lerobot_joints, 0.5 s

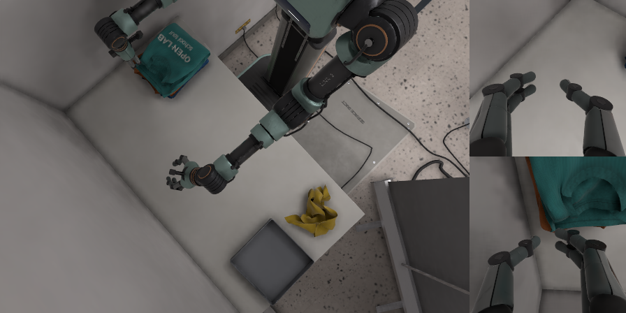R joints 9 13 83 7 -93 -89, 462 -351 137, -2 -10 -99, 6 99 -11, 22, tips 0 -20 145, 12 19 147, -12 19 147. L joints 23 -4 58 32 -60 26, 622 80 154, 37 -52 -77, -81 -58 0, 38, tips 0 28 146, 12 -27 146, -12 -27 147. Torso joints 942. Base. Camera 512 272 1322, -7 -7 -99, -74 67 0
{"right_j1.pos": 9.1, "right_j2.pos": 13.1, "right_j3.pos": 83.2, "right_j4.pos": 6.9, "right_j5.pos": -93.5, "right_j6.pos": -88.5, "right_grip.pos": 18, "right_thumb_x.pos": 0.0, "right_thumb_y.pos": -20.3, "right_thumb_z.pos": 145.4, "right_index_x.pos": 11.5, "right_index_y.pos": 19.1, "right_index_z.pos": 146.9, "right_middle_x.pos": -11.5, "right_middle_y.pos": 19.3, "right_middle_z.pos": 147.0, "left_j1.pos": 23.4, "left_j2.pos": -3.9, "left_j3.pos": 58.5, "left_j4.pos": 32.2, "left_j5.pos": -60.2, "left_j6.pos": 25.6, "left_grip.pos": 30, "left_thumb_x.pos": 0.0, "left_thumb_y.pos": 28.2, "left_thumb_z.pos": 145.8, "left_index_x.pos": 11.5, "left_index_y.pos": -26.8, "left_index_z.pos": 146.4, "left_middle_x.pos": -11.5, "left_middle_y.pos": -26.5, "left_middle_z.pos": 146.6, "t1.pos": 941.6, "forward.pos": 0.0, "left.pos": 0.0, "turn_left.pos": 0.0}

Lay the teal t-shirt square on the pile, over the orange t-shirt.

{"right_j1.pos": 6.0, "right_j2.pos": 13.8, "right_j3.pos": 86.5, "right_j4.pos": 10.6, "right_j5.pos": -94.0, "right_j6.pos": -90.3, "right_grip.pos": 26, "right_thumb_x.pos": 0.0, "right_thumb_y.pos": -25.3, "right_thumb_z.pos": 145.4, "right_index_x.pos": 11.5, "right_index_y.pos": 24.1, "right_index_z.pos": 146.9, "right_middle_x.pos": -11.5, "right_middle_y.pos": 24.3, "right_middle_z.pos": 147.0, "left_j1.pos": 23.4, "left_j2.pos": -3.9, "left_j3.pos": 58.5, "left_j4.pos": 32.3, "left_j5.pos": -60.2, "left_j6.pos": 25.6, "left_grip.pos": 30, "left_thumb_x.pos": 0.0, "left_thumb_y.pos": 28.5, "left_thumb_z.pos": 145.9, "left_index_x.pos": 11.5, "left_index_y.pos": -27.1, "left_index_z.pos": 146.5, "left_middle_x.pos": -11.5, "left_middle_y.pos": -26.8, "left_middle_z.pos": 146.7, "t1.pos": 941.6, "forward.pos": -0.2, "left.pos": -0.1, "turn_left.pos": 0.0}
